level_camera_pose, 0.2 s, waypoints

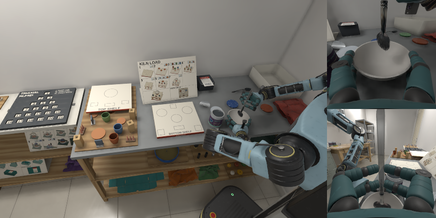R 489 729 767, -89 -1 -45, -45 0 89, 4, tips 19 -10 108, 19 10 108, -19 10 108, -19 -10 108. L 496 867 750, 22 21 95, 97 0 -23, 112, tips 18 66 131, 19 -66 131, -19 -67 131, -19 67 131. Base. Camera 918, 1 72 70, 100 -2 0
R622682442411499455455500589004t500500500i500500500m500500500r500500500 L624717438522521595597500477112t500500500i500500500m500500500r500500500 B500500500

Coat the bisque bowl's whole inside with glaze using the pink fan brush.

R622682442411499455455500589000t500506496i500491494m500492494r500509493 Lt498500500i500501501m500501500r500499500
